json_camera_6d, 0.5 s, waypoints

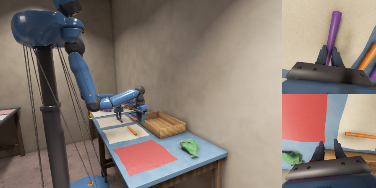R -1 197 1145, 4 99 17, -67 -10 74, 32. L -230 256 1652, 4 98 17, 91 -11 40, 20. Base. Camera 541, -4 -98 -17
{"right": {"position": [-0.001, 0.197, 1.145], "rotation": [-0.742, 0.140, -0.655, -0.669, -0.099, 0.737], "gripper": 0.032}, "left": {"position": [-0.230, 0.256, 1.652], "rotation": [-0.410, -0.139, 0.902, 0.911, -0.106, 0.398], "gripper": 0.020}, "base": [0.000, 0.000, 0.000]}

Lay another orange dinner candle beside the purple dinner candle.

{"right": {"position": [-0.001, 0.197, 1.146], "rotation": [-0.742, 0.140, -0.656, -0.670, -0.099, 0.736], "gripper": 0.032}, "left": {"position": [-0.229, 0.256, 1.652], "rotation": [-0.409, -0.142, 0.901, 0.912, -0.103, 0.398], "gripper": 0.032}, "base": [0.000, 0.000, 0.000]}
